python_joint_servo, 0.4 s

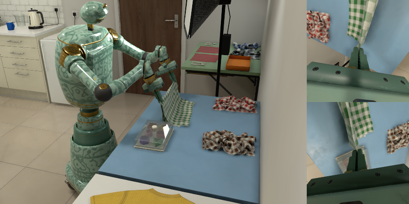R joints 71 31 -67 107 84 -115 14, 545 -125 931, 43 0 -90, 90 0 43, 2. L joints 53 33 -43 112 81 -125 2, 545 192 932, 45 0 -90, -90 0 -45, 3. Torso joints 301. Base. Camera 989 -1577 1638, -29 86 -43, 95 31 -2
right.servo_j([1.243, 0.537, -1.173, 1.870, 1.460, -2.009, 0.238])
right.gripper.move(0.002)
left.servo_j([0.933, 0.578, -0.754, 1.948, 1.408, -2.173, 0.027])
left.gripper.move(0.003)
torso.move(0.301)
base.move(0.000, 0.000, 0.000)

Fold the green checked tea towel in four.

right.servo_j([1.163, 0.575, -1.219, 1.965, 1.420, -1.995, 0.305])
right.gripper.move(0.001)
left.servo_j([0.825, 0.626, -0.783, 2.039, 1.363, -2.136, 0.065])
left.gripper.move(0.002)
